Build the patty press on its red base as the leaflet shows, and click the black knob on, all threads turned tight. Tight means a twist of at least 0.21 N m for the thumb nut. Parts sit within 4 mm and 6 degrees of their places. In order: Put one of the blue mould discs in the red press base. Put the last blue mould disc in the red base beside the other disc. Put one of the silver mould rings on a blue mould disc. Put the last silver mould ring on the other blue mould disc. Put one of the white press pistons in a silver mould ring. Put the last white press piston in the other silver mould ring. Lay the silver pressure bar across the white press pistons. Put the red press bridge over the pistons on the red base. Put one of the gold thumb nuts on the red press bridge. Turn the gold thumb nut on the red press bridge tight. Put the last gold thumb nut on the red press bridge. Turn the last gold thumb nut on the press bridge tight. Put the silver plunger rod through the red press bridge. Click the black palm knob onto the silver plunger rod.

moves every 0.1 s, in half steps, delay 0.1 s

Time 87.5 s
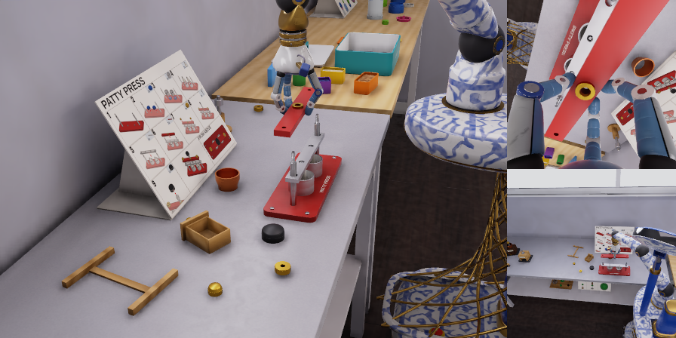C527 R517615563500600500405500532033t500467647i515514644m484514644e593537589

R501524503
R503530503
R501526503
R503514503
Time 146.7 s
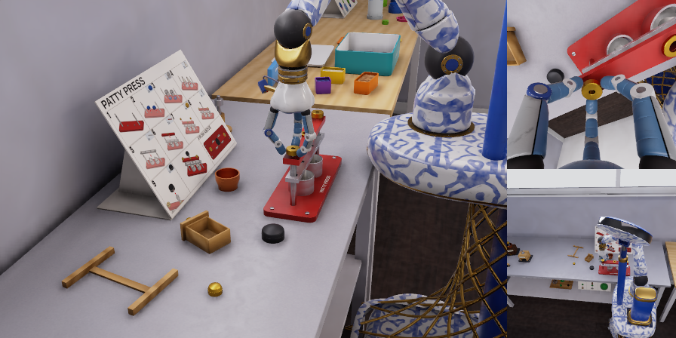C527 R514626533498600500599502516029t500479646i519511646m480512647e564527586

R500500500500590500500t500503498i496498497m505497497
R502498501499608502500t500506497i490496495m509493495
R500498500499616502500t500509496i486494493m513491493
R501498498498618499500i487494494
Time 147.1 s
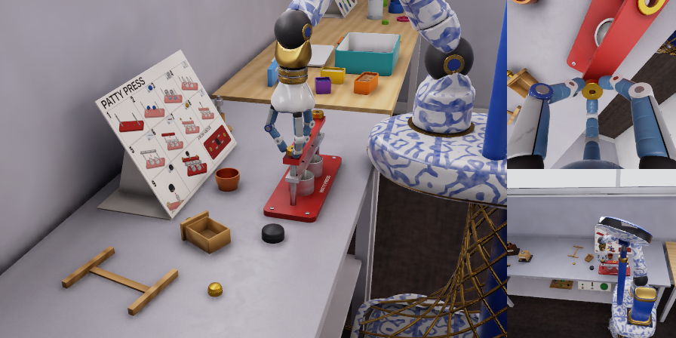C527 R514627533498600500590502457025t500481645i518509646m482512646e567525583

R501498498498618499500
R498498499500618500500i487496494m511492494
R498498499500618500500
R498498499498618499500
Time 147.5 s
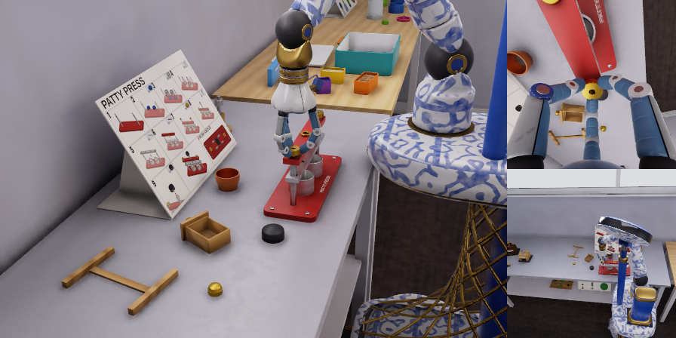C527 R515627533498600500526501404023t500482645i519508646m483512646e570524578

R498498499498618499500
R498498499500618500500
R498498499499618502500
R498498499499618502500
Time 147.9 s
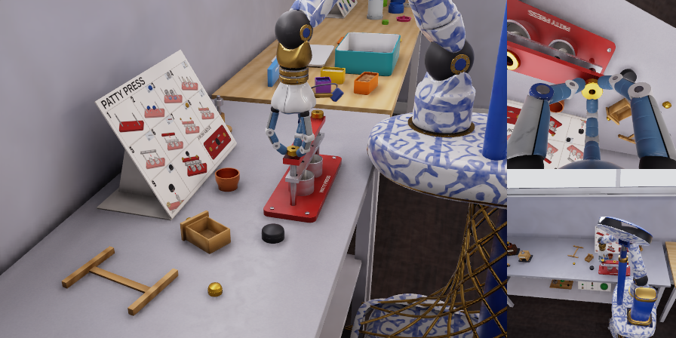C527 R515627533499600500444499417023t500482645i518508646m483511646e572523574

R497498501500618500500
R497498501500618500500
R497498501499618502500
R497498503499618502500
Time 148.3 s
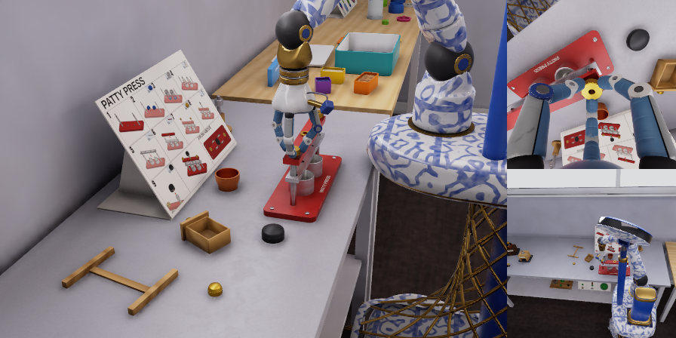C527 R515627533498600501401498488023t500481646i518508645m483511646e575522570

R497498503498618499500
R498498504498618499500
R498498504500620500500i487498495m511494495
R499498502500620500500
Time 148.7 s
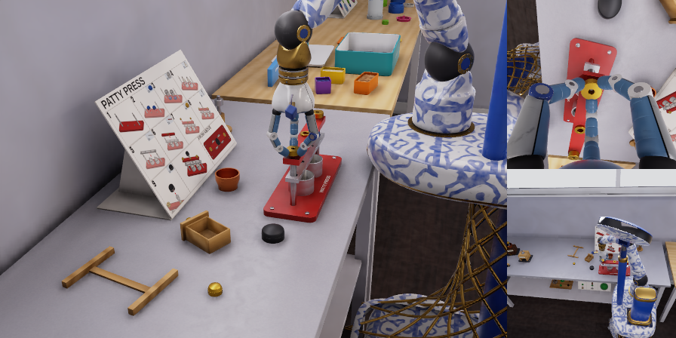C527 R515627533499600500426499568023t500481646i518508645m482510646e576522567

R498498504500618500500
R500498504500618500500
R501498503502618501500
R501498503502614501500
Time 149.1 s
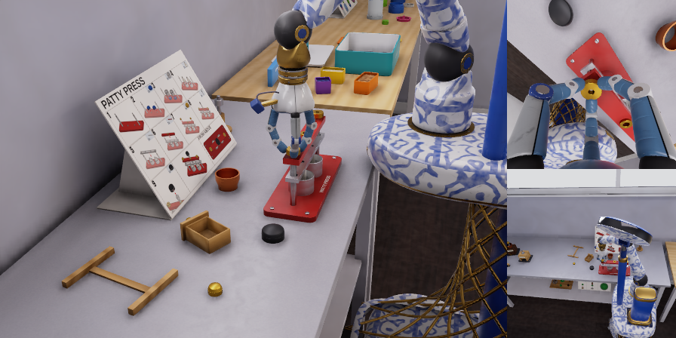C527 R514627533499600500504500600023t500481646i517508646m482511646e578522563

R501498503500596500500
R501498503500570500500
R501498503500538500500
R502498501500514500500
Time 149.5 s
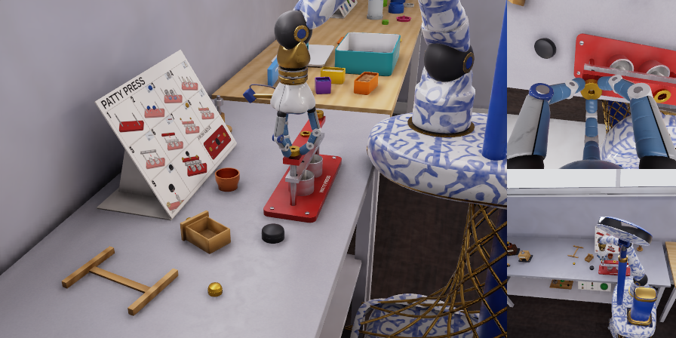C527 R514627533498600500567501574023t500481646i517508646m482511646e580523560

Rt500507497i491498496m511495495
Rt500508496i489497495m512494494
R502498501502496501500t500506497i491497496m510495495
R501498503500488500500t500502499i497499499m503498499
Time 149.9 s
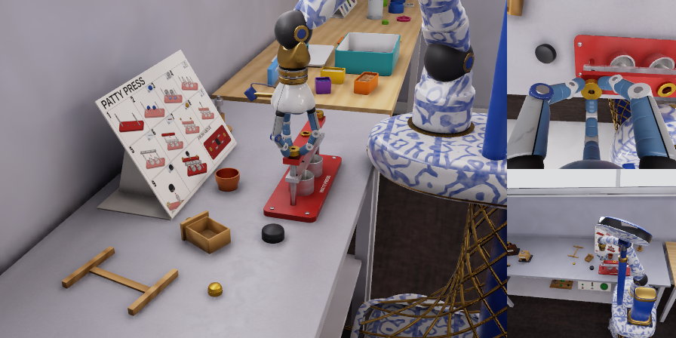C527 R514627533498600500572501570023t500481646i517508646m482511646e580523560

R502498501500476500500t500499500i501500500m499500500
R500498500500456500500t500499500i501501500m499501500
R500498500500438500500t500499500i502501500m499502500
R502498501500414500500t500498500i502501500m499502500
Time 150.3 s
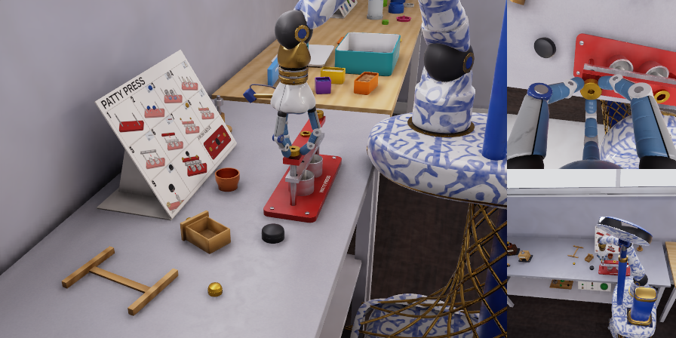C527 R514627533498600500562501578026t500480646i518509646m480510646e580523561

R502498501502394501500t500497500i503502500m498502500
R500500500502384501500
R500500500500382500500t500498500
R499500502500380500500t500498500i501502500
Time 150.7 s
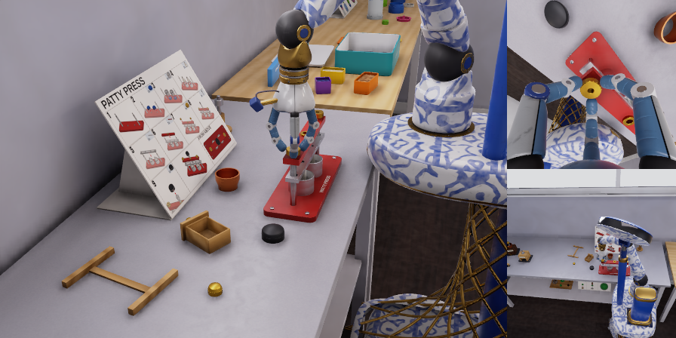C527 R515626533498600501501499600031t500477646i521510646m479513646e578522564

R500498500500380500500m499500500
R500498500503382499500i501502500
R500500500503382499500
R500500500500382500500t500499501i501501501
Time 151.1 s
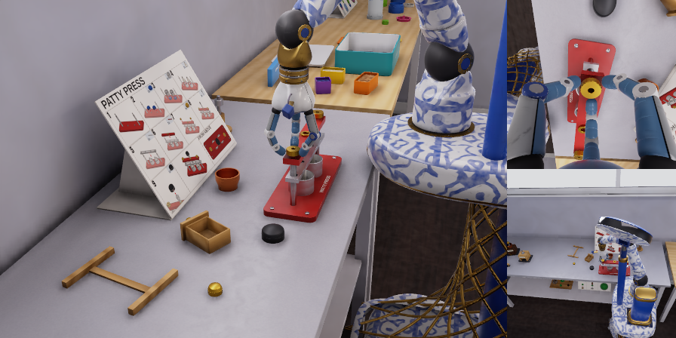C527 R514626533498600501417498556035t500474646i522513646m477513646e576522568

R500500500500382500500
R500500500501382498500
R500500500501382498500
R500500500500382500500
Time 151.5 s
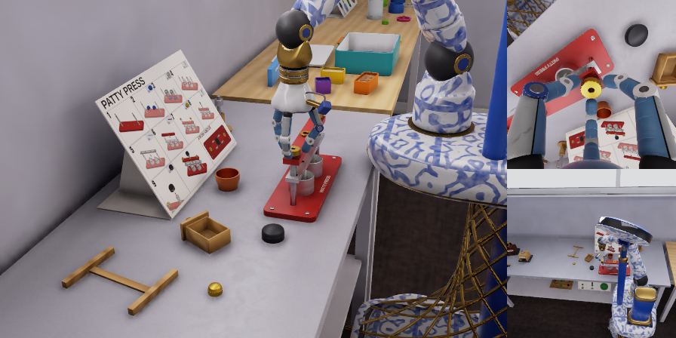C527 R514626533498600500401498485037t500473647i523514647m477513646e574522571

R502498501500382500500
R502498501502382501500
R500500500502382501500
R500500500500382500500
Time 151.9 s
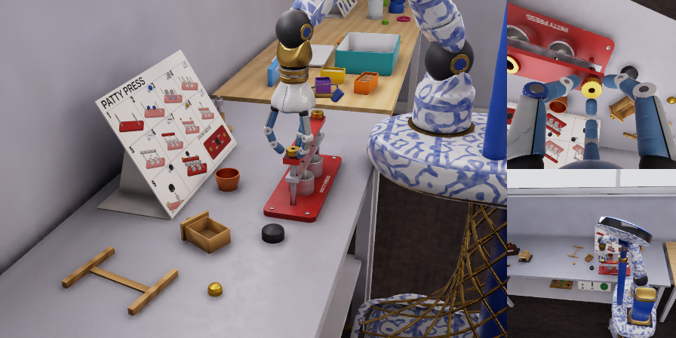C527 R515626533498600500457499410037t500473647i523514647m477513646e572523575

R500500500501382498500
R500500500502382501500
R500500500502382501500
R500498500500382500500
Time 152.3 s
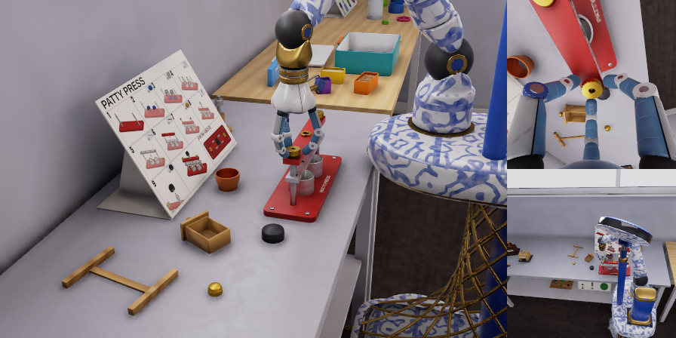C527 R514626533498600500541501409037t500473647i523514647m477513646e569524579

R500498500500380500500
R500500500500382500500
R502500501502386501500e486508518
R502500501500406500500
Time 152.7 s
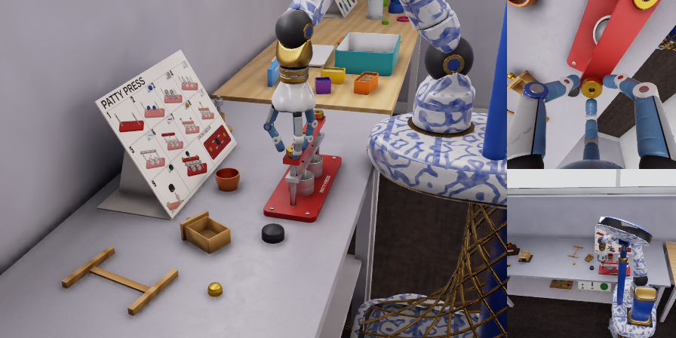C527 R514626533498600500596502472037t500473647i523514647m477513646e566526584

R500498500500428500500
R499498502500460500500
R500500500
hold
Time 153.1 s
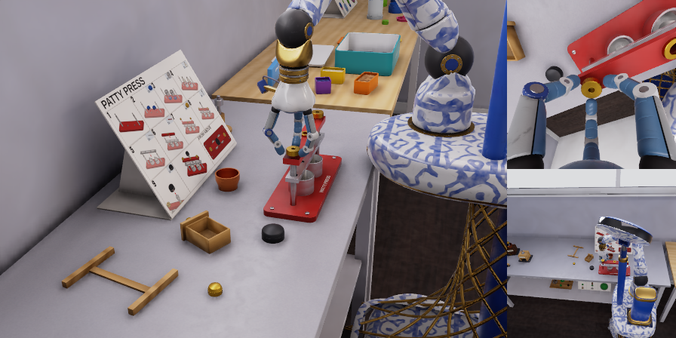C527 R514626533498600500597502525037t500473647i523514647m477513646e564527587

hold
R500500500500504500500t500504500i497498500m502499500
R500500500500508500500t500506500i495497500m504498500
R500500500500516500500t500506500m504498500
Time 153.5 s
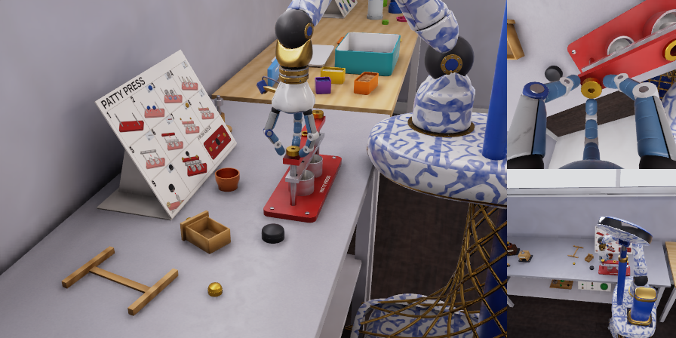C527 R514626533498600500597502525037t500474647i523514647m477513646e564527587

R500498500500524500500t500505500i495497500m504498500
R500498500500542500500t500501499m504498500
R500500500500564500500t500504498i496497498m503498499
R500500500500590500500t500507496i491496495m507496496
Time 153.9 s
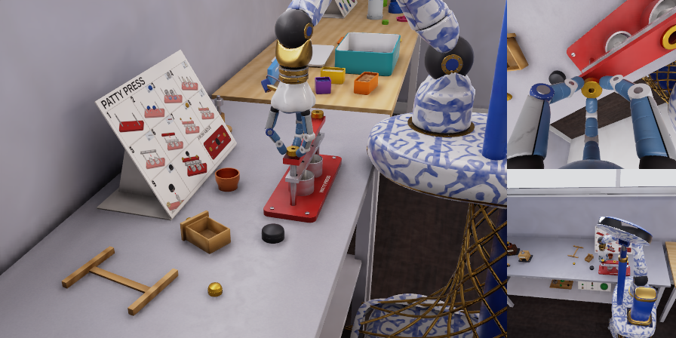C527 R514626533498600500600502506026t500479647i519510648m482511647e565526586

R500500500500608500500t500510496i487495493m510493494
R501500498500614500500t500510496i485495493m511492494
R501498498498618499500t500510496m511491494
R501498498497618501500
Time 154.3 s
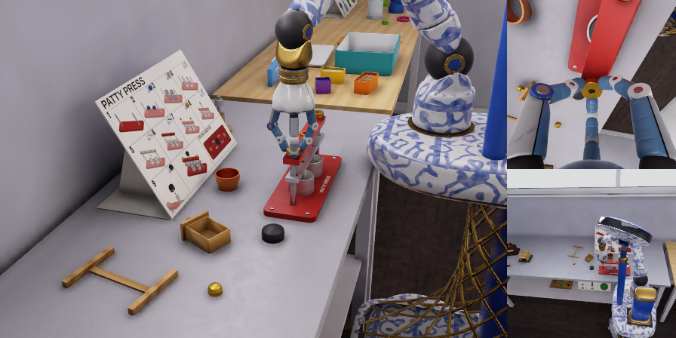C527 R515627533498600501578502438023t500481646i518509646m483511646e568525581

R501500498500618500500
R499500497500618500500
R498498499500618500500
R498498499498618499500
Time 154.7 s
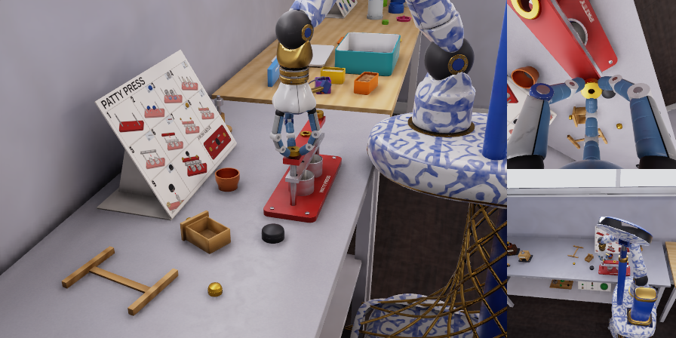C527 R515627533498600500504501400023t500481646i517509646m483510646e571523577

R498500499498618499500
R498500499499616502500
R498500499499616502500
R497500501500618500500i485496494
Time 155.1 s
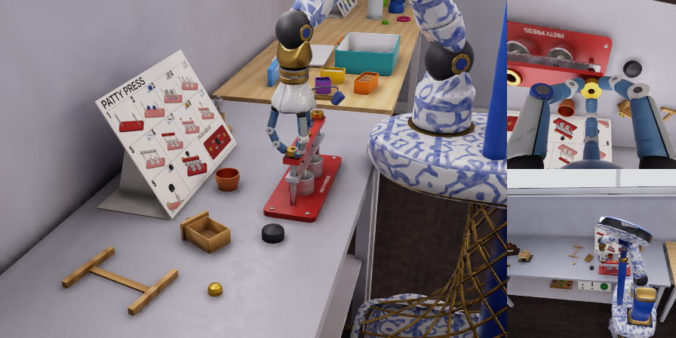C527 R515627533498600500427499432023t500481646i517509646m482510646e573523573

R497500501498618499500
R497500501500618500500
R499500502500618500500
R499500502500618500500
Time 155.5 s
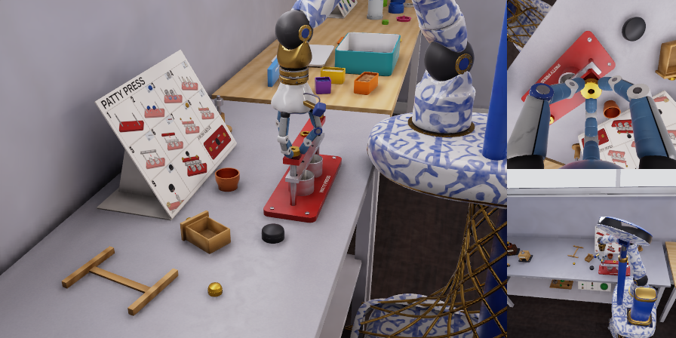C527 R515627533498600500401498511023t500481646i517509646m482510646e575522569

R499500502499618502500
R499500502499618502500
R501500503500618500500
R501500503500618500500
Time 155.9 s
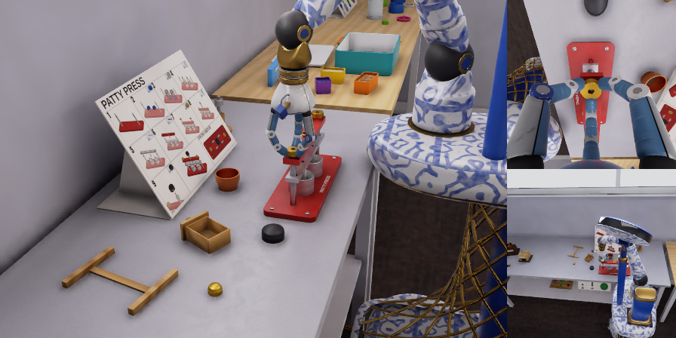C527 R514627533498600500443499582023t500481646i516510646m482510646e577522566

R501500503500618500500
R501500503499616502500
R502500501500614500500
R502500501500596500500i486496493m513493493
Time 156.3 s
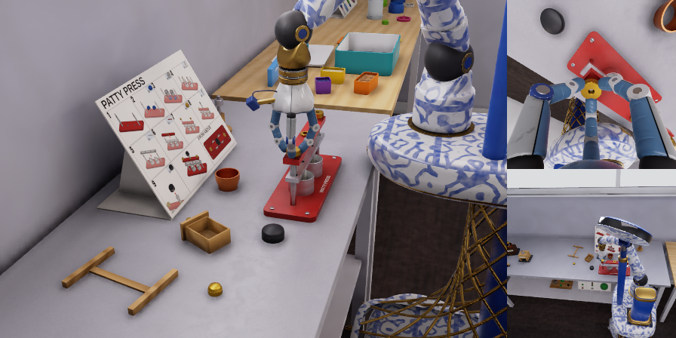C527 R514627533498600500515500599023t500481646i516510646m482510646e579522562

R502500501500570500500
R502500501500538500500
R500500500500514500500
hold
